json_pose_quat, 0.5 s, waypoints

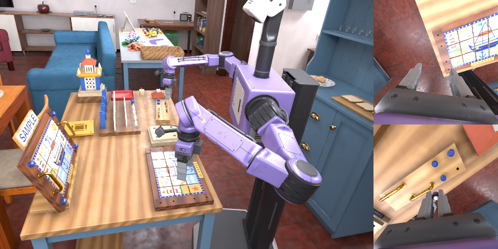R 459 -493 91, 1 -1 -100, -26 -97 1, 16. L 340 363 192, 0 0 -100, -27 -96 0, 67. Base. Camera 359 1055 733, -2 -88 -48, -100 -2 6
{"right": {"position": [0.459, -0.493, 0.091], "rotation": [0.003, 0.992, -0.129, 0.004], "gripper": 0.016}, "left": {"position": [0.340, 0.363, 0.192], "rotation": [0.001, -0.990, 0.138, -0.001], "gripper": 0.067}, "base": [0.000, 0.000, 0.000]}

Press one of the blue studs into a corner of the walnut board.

{"right": {"position": [0.401, -0.277, 0.106], "rotation": [0.000, 0.992, -0.129, 0.000], "gripper": 0.000}, "left": {"position": [0.341, 0.363, 0.192]}}
